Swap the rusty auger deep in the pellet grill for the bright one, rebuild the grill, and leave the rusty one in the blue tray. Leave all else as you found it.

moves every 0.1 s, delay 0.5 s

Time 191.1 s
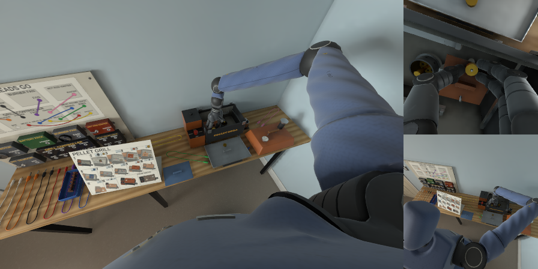C552 R523699423500600500415500447019t500478676i515520678m485520678e605556381 E486552

Rt500513495i500491497m500490496
Rt500514495i500490497m500490496
Rt500516494i500489496m500489496
Rt500518493i500487495m500487495
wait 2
R499499498500507500500
R499499498500515500500
R499498498500518500500
R498499498500519500500
R498499499500520500500
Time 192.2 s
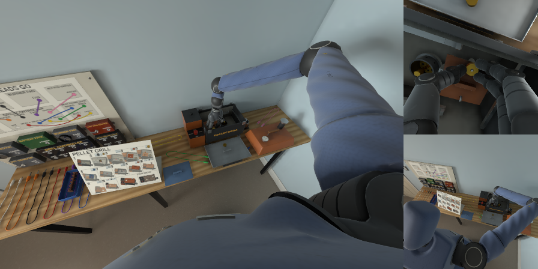C552 R523699423500600500415500447014t500480676i515518677m485517677e605557380 E486552

R498498499500518500500
R498498500500514500500i500491497e498503501
R499499499500499500500
hold
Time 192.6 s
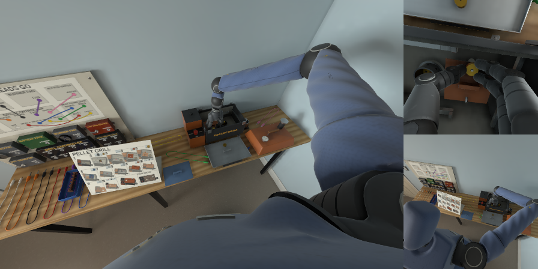C552 R523699423500600500405500469014t500480676i515516677m485517678e606559380 E486552

hold
hold
hold
R499498499500500500500
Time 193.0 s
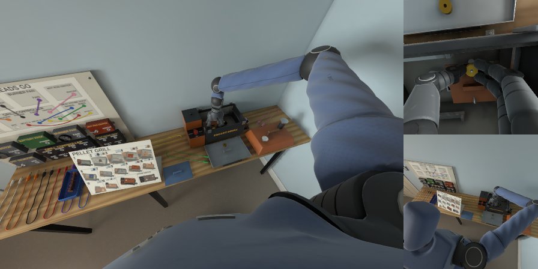C552 R523699423500600500401500485014t500480676i515514676m485518678e607560380 E486552

hold
Rt500518492i500492497m500485494
hold
Rt500517493i500493497
Rt500508497i500497499m500493498
Rt500499500i500501500m500500501
Rt500498500i500502500m500502500
Rt500498500i500503500m500503500
R500499499t500497500i500504500m500504500
Rt500496500i500508501m500506500
Rt500495500i500509501
Ri500506501m500504500
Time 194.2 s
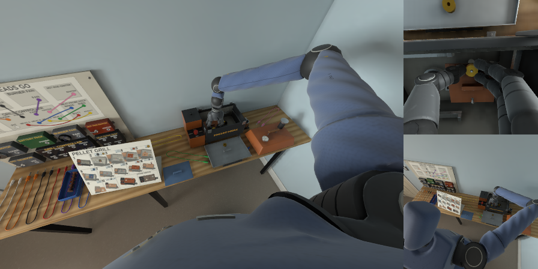C552 R523699423500600499402500480016t500478676i515515677m485519678e607559380 E486552

hold
Rt500498500i500502500m500502500
R500487499t500498500i500502500m500503500
R500468498
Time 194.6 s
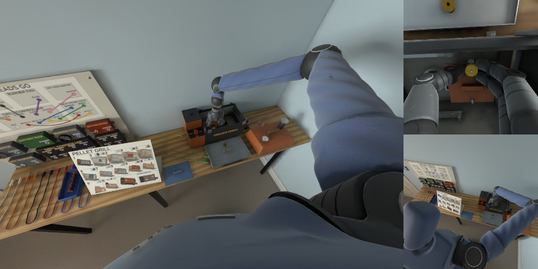C552 R523699423500600499402500480025t500475676i515521677m485523678e607559380 E486552

R502451495t500500501m500501500
R506442490t500501500e517470492
R515450478500498500500e525473487
R526468463500496499500e535483481
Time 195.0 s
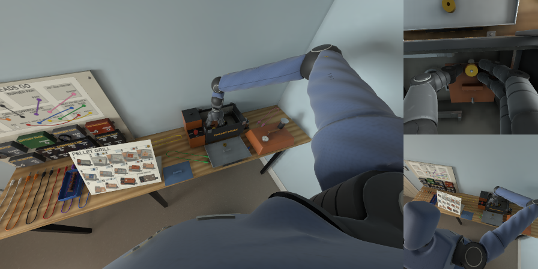C552 R523698423500600499402500481032t500472676i515526678m485526678e608558379 E486552

R534487454499495499500e540495477
R535497451499494500500t500499500e542501474
R528517459499495500500e532510480
R517540473e515523491
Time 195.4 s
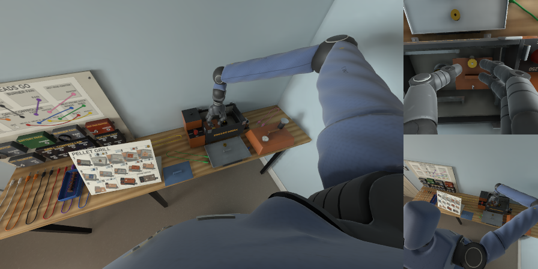C552 R526678420499600500402500480034t500471677i515527678m485528678e617547375 E486552

R507553487
R502554494e496529503
R500542498e495522503
R500532497e496518502
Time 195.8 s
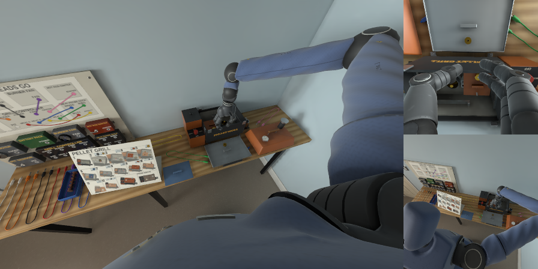C552 R539673401499600501404500472034t500471677i515527678m485528678e633546366 E486552

R500519497e500511500
R500506498
hold
hold
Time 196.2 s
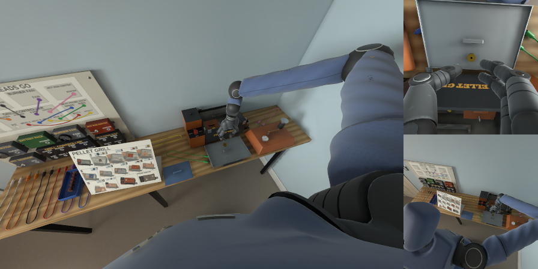C552 R543696396500600499404500472034t500471677i515527678m485528678e631558367 E486552

R498510499501499500500
R497521499
R498522499500499501500
R499515499
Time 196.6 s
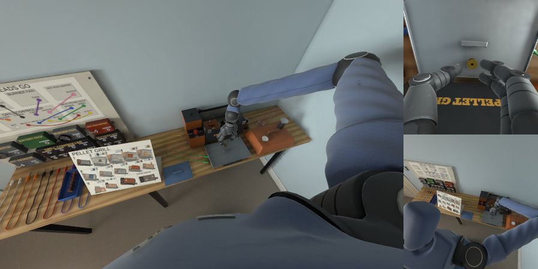C552 R543703396500600500404500471034t500471677i515527678m485528678e630560367 E486552

R499506498
hold
hold
Rt500504500i500496500m500496500
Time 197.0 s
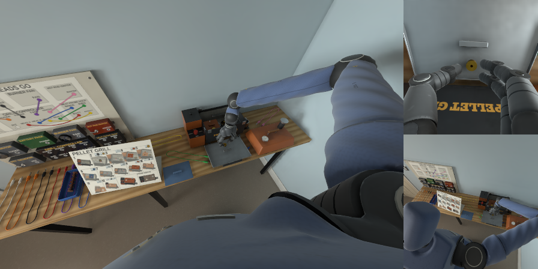C552 R543709396500600500404500470034t500471677i515527678m485528678e629565368 E486552

Ri500495500m500495500
Rt500505500m500495500
Rt500505500i500495500m500495500
Ri500495500m500495500
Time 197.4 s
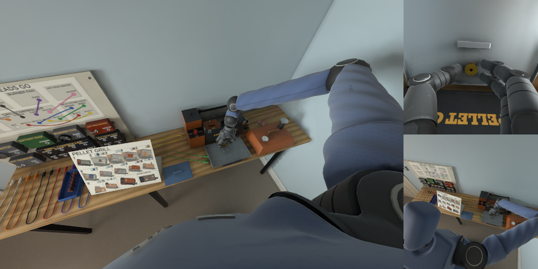C552 R543712395499600500405499470034t500471676i515527678m485528678e629566368 E486552

Rt500505500i500495500m500495500
Rt500505500i500495500m500495500
Rt500499500i500501500m500495500
Rt500501500i500499500m500499500
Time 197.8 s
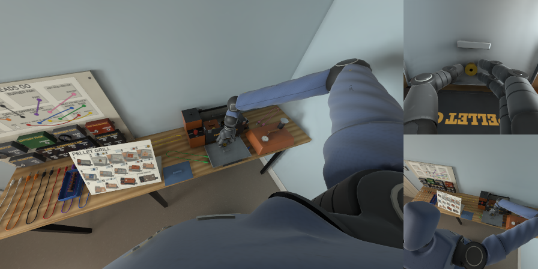C552 R543712395499600500405499470026t500475676i515523678m485523678e629566368 E486552

Rt500506498i500495498m500496498
Rt500512496i500491497m500493497
hold
hold
